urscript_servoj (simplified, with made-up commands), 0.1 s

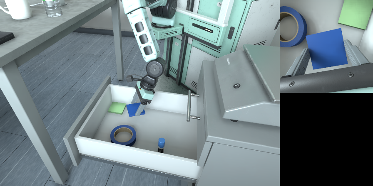R joints -26 61 31 110 85 -47 145, 600 207 72, 39 -12 -91, -30 -95 -1, 75. Torso joints 299. Camera 918 763 656, -41 -67 -61, -85 52 0
servoj([-0.4456, 1.0671, 0.5476, 1.9197, 1.4871, -0.8149, 2.5394])
rq_move(81)
set_torso([0.299])

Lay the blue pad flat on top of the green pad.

servoj([-0.4058, 1.0776, 0.5421, 1.8721, 1.6077, -0.8559, 2.6091])
rq_move(88)
